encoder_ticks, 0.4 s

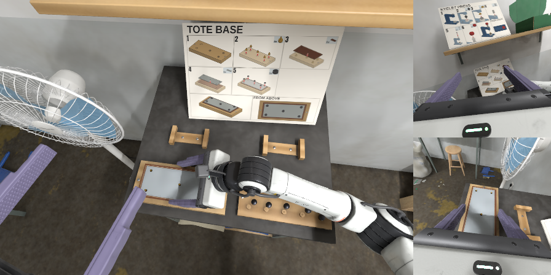R joints 50 16 -52 92 -124 63 -9, 550 84 65, 33 66 -68, 89 -45 0, 98. L joints 44 36 2 134 -113 73 8, 488 148 424, 75 -65 -7, -66 -75 -7, 128. Torso joints 369. Base. Camera 364 10 691, 42 -6 -90, -31 -95 -8
2612,2231,1455,3097,636,2769,1951,98,2547,2459,2069,3567,761,2883,2143,128,369,0,0,2048

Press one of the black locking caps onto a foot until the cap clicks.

2586,2332,1508,3232,696,2825,1951,61,2546,2459,2069,3567,761,2883,2143,128,370,0,0,2048
